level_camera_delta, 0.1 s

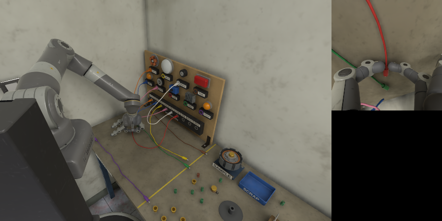R -220 791 885, -13 97 21, -99 -11 -13, 6, tips 0 -16 158, 30 123 159, 0 13 160, -30 124 157. Base. Camera 798, 0 58 82, 100 0 0

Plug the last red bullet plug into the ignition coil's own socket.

R500503507500500500500i500502498m500500500r500500500 B500500500
